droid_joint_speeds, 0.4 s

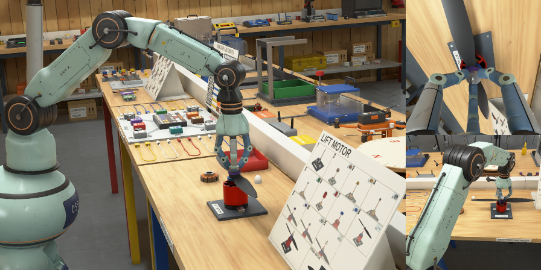R joints 14 39 73 2 62 14, 576 -144 131, -1 0 -100, 88 -48 -1, 21, tips 0 -18 146, 16 8 146, -17 9 146. Torso joints 292. Base. Camera 602 -1868 662, -6 97 -25, 100 5 -6

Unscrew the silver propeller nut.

[0.01, 0.00, 0.00, 0.01, 0.00, -2.08, 0.96, 0.000, 0.000, 0.000, 0.000, 0.000, 0.000, 0.000, 0.000, 0.000, 0.000, 0.000, 0.000, 0.000]
